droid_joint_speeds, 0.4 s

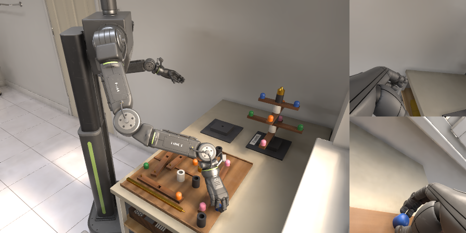R joints 9 38 -8 66 3 -61 74, 453 -547 30, 0 0 -100, 35 -94 0, 20, tips 13 20 105, 20 52 105, 6 54 105, -8 34 55, -18 33 50. L joints -40 14 13 134 21 -36 76, 370 259 200, 61 -61 -51, -63 -76 15, 81, tips 13 10 103, 18 -89 104, 3 -90 105, -11 -90 102, -24 -88 86. Torso joints 877. Base. Camera 257 -1151 742, 5 87 -49, 100 -6 -1

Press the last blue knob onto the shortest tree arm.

[-0.05, 0.01, 0.02, 0.16, 0.00, -0.12, 0.02, 0.97, 0.002, 0.026, -0.005, -0.001, 0.000, -0.002, -0.003, -0.013, -0.005, 0.000, -0.002, -0.007, -0.001, 0.000, -0.005, 0.00, 0.00, 0.00, 0.00, 0.00, 0.00, 0.00, 0.00, 0.000, 0.000, 0.000, 0.000, 0.000, 0.000, 0.000, 0.000, 0.000, 0.000, 0.000, 0.000, 0.000, 0.000, 0.000, 0.000, 0.000, 0.000, 0.000]
